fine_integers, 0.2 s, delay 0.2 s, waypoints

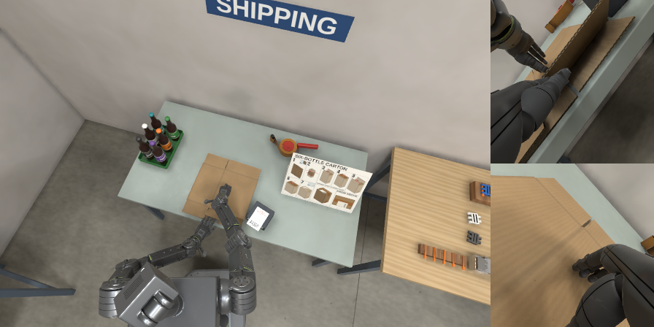R 599 -106 763, 3 0 -100, 98 -20 3, 81, tips 13 -7 103, 18 89 104, 3 89 105, -11 90 102, -24 88 86. L 387 -12 751, 20 -1 -98, -84 52 -17, 25, tips 46 -87 63, 22 -121 81, 4 -129 85, -14 -120 84, -33 -102 74. Base. Camera 87 -218 2370, 40 -1 -91, -3 -100 0
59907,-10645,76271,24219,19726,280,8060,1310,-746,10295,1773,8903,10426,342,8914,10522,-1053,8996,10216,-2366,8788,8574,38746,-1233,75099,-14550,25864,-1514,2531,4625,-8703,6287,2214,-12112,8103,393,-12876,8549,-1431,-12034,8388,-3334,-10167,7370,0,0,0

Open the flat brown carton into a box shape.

59365,-10916,76431,24252,20019,44,5203,1210,1058,10501,1765,7316,10558,319,7509,10509,-1048,7410,10226,-2366,7888,8974,38550,-1424,73312,-14784,25728,-1617,2582,4622,-8703,6288,2218,-12211,8029,366,-13051,8305,-1476,-12278,8077,-3317,-10172,7274,0,-1,0
